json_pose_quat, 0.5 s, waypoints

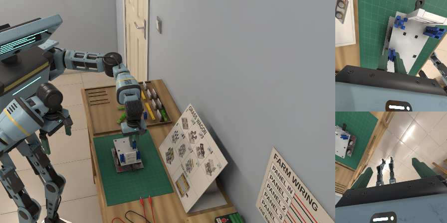R 458 -195 330, 0 0 -100, 0 -100 0, 110. L 581 161 92, 0 0 -100, -73 -69 0, 17. Base. Camera 1216 -944 1220, -32 74 -59, 91 42 5
{"right": {"position": [0.458, -0.195, 0.330], "rotation": [0.001, -1.000, 0.001, -0.001], "gripper": 0.110}, "left": {"position": [0.581, 0.161, 0.092], "rotation": [0.001, -0.919, 0.395, 0.000], "gripper": 0.017}, "base": [0.000, 0.000, 0.000]}

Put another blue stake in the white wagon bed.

{"right": {"position": [0.458, -0.196, 0.330]}, "left": {"position": [0.581, 0.161, 0.093], "gripper": 0.028}}
